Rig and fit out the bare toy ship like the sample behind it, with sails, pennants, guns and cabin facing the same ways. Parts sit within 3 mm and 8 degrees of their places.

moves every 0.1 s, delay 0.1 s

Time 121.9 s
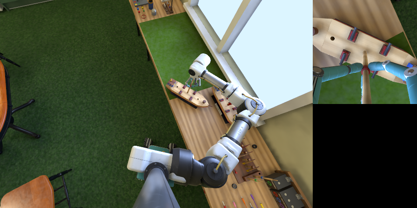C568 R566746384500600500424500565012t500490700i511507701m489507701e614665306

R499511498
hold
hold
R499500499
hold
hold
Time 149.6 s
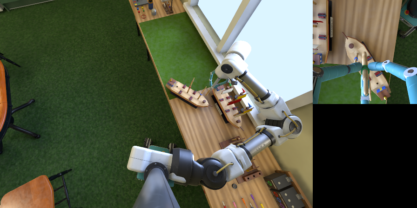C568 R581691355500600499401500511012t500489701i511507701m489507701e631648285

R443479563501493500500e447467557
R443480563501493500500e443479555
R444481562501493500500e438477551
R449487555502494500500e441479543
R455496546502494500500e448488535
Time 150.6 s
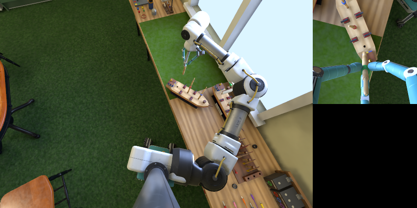C569 R546693396500600499400500495012t500489701i511507701m489507701e595633319

R493586504e501550505
R495585502
R496581501
R497566500
R498549499
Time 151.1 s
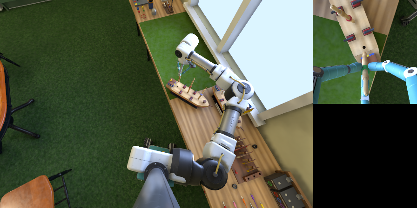C569 R544727399500600500400500494012t500489701i511507701m489507701e594651321

R498528498
hold
hold
hold
R499499499
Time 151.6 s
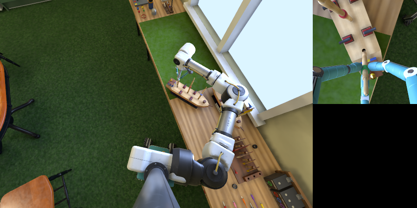C569 R543740399500600500400500494012t500489701i511507701m489507701e593658321

hold
hold
hold
R499498498
R499498497
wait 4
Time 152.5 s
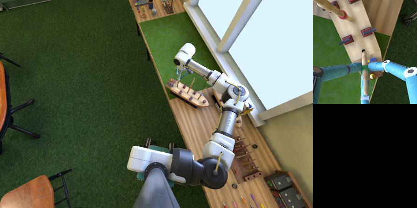C569 R543740398500600500400500494012t500489701i511507701m489507701e594658321

R499504500
R500510500
R500515500
R501516500
R500514499
R499511499
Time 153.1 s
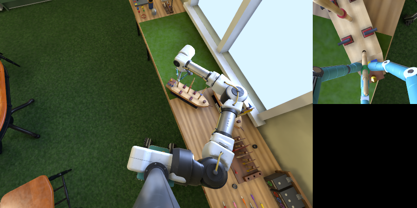C569 R544744398500600500400500494012t500489701i511507701m489507701e593661321

R499507499
hold
hold
hold
hold
R499505499e498500501
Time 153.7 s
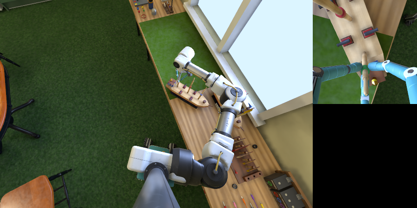C569 R544747398500600500400500494012t500489701i511507701m489507701e593662321

R500511500
R500516500
R500516500
R499511499
hold
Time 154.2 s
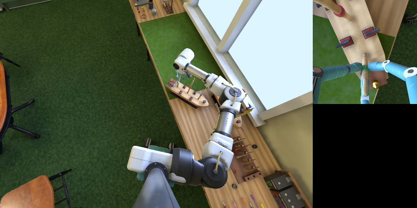C569 R545752399500600500400500494012t500489701i511507701m489507701e593664321

hold
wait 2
Rt500501499i498499499m502499499
Rt500501500i500500501m500500501
Rt500499500i501500500m499500500
Rt500499500i501501500m499501500
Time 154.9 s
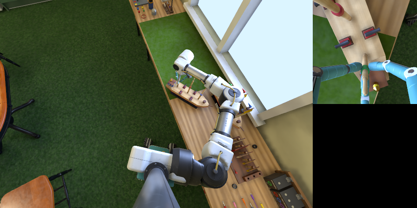C569 R544753399500600500400500494013t500488701i511507701m489507701e592665321

Rt500498500i502501499m498501499
Rt500497500m498501500
Rt500493499i506503499m494503499
Rt500492499i507503499m493503499
Ri505502499m495503499
Rm498501499
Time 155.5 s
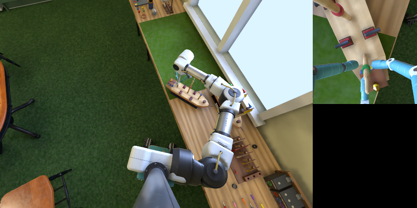C569 R544753399500600500400500494030t500479700i518511700m482511700e592665321

hold
hold
hold
hold
R499494499
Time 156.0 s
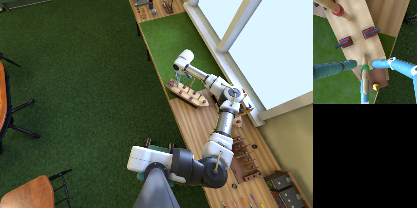C569 R544753399500600500400500494032t500478700i519511700m481511699e592665321

R499486499
R499469499
R498449499
R500432498e506466500
R503421496500502500500e508460498
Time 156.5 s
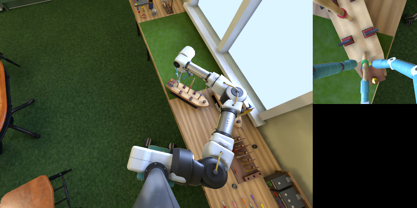C569 R544743399500600500400500494032t500478700i519511700m481511699e593662321

R510421488500507500500e515460492
R520425477499513500500e525464485
R532438464499520500500e540471472
R543453453499527500500e550478462
R551470445500531499500
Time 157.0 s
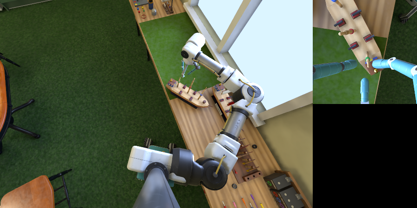C569 R552715391500600500400500509032t500478700i519511700m481511699e602647316

R554483441499534500500
R556495439499535500500
R556503439499536500500
R556510439499536500500e547506436
R555514440499535500500e543506432
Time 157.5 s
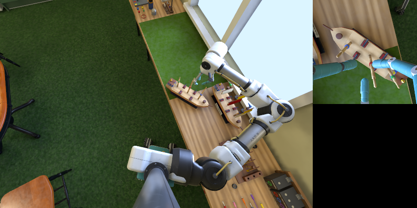C568 R574710369500600501416499554032t500478700i519511700m481511699e624644295

R554518440499535500500
R554520440499534500500
R554523440499534500500
R554523441499534499500
R553524441499534499500
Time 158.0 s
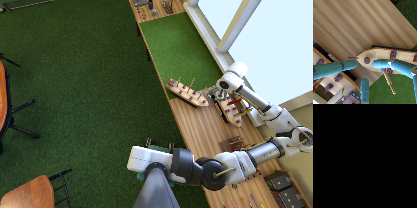C568 R594717348500600500446499584032t500478700i519511700m481511699e639648268

R553524441499534499500
R553525442500534500500
R553526442500534500500
R553528442500534500500
R553529442499534499500
